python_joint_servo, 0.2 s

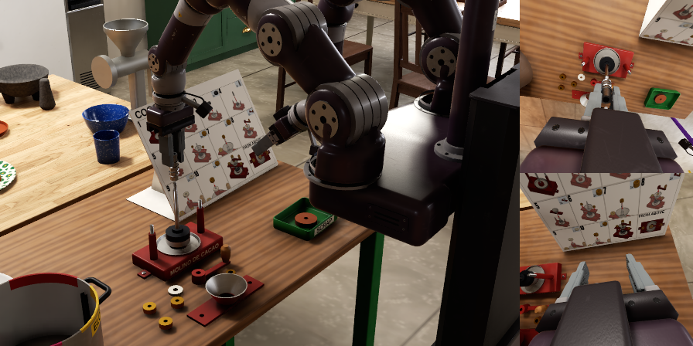R joints -3 32 54 92 0 -44 0, 508 -167 1047, 71 3 -70, 4 -100 0, 70. L joints -7 51 3 87 0 39 6, 529 136 1113, 0 0 -100, -2 -100 0, 20. Torso joints 939. Base. Camera -499 1088 1786, 57 -69 -45, -77 -64 0
right.servo_j([-0.050, 0.553, 0.951, 1.608, 0.007, -0.767, 0.006])
right.gripper.move(0.070)
left.servo_j([-0.114, 0.892, 0.051, 1.522, -0.003, 0.672, 0.099])
left.gripper.move(0.020)
torso.move(0.939)
base.move(0.000, 0.000, 0.000)

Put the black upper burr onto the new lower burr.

left.servo_j([-0.114, 0.899, 0.054, 1.519, -0.003, 0.665, 0.099])
left.gripper.move(0.012)
